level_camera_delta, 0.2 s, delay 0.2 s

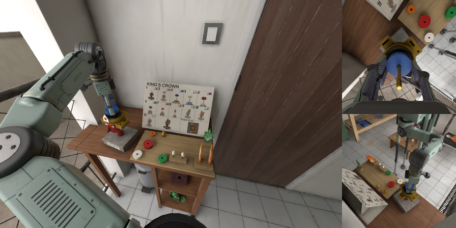R -290 338 481, 0 100 0, 44 0 -90, 55. Camera 567, 0 61 79, 100 0 0

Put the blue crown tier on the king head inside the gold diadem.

R500513500500500500512
